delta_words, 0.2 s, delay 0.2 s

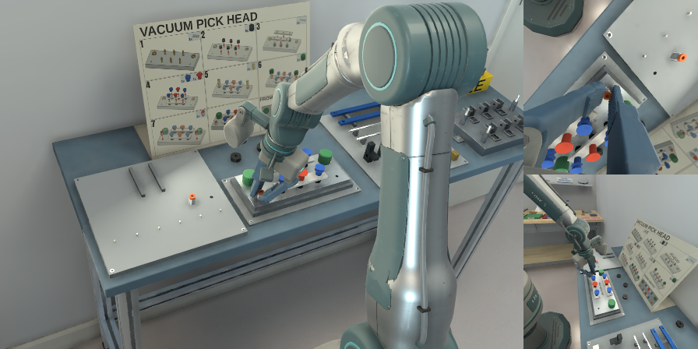R 78 789 809, -17 98 12, -82 -20 53, 11. Camera 824, 7 67 74, 99 -11 0

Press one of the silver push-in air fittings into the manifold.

R down 12 near 1 tipaway 0 close 5
